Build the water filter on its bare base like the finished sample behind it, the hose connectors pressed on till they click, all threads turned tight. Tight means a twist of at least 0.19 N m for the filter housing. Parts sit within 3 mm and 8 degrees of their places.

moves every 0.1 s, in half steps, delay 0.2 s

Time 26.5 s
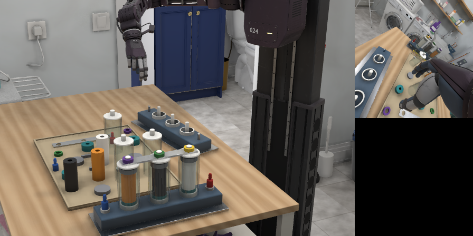C522 R474647722500600500529500404063t513502604i520577605m505577605r492534556l482533550e481596808

B501487506
B500493503
hold
hold
hold
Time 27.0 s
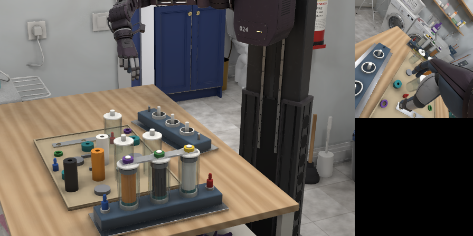C522 R468647724500600500532500405063t513502604i520577605m505577605r492534556l482533550e472596809

hold
hold
R502502499
R504510499e500512500
R504524499e500526500
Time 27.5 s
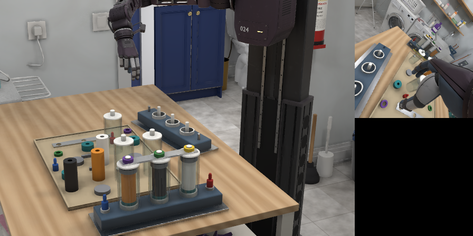C522 R468647724500600500532500405063t513502604i520577605m505577605r492534556l482533550e472596809

R503538500e500540500
R502550499e500548500
R502560499e500554500
R502560499e500554500
R503552500e501552502
